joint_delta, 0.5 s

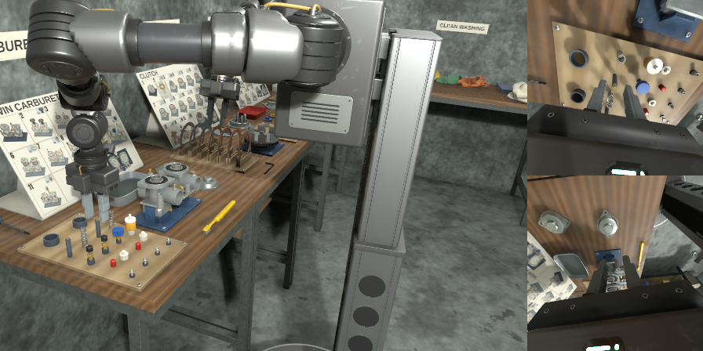R joints 97 49 -106 136 -60 -3 85, 380 -204 1049, 0 34 -94, -100 0 0, 28. L joints 92 22 -123 93 -57 0 63, 527 203 921, 0 0 -100, -99 14 0, 32. Torso joints 852. Base. Camera -20 986 1428, 18 -90 -40, -97 -23 6

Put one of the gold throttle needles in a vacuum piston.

R500500500500500500501500 L501500500500500500500468 B500500500
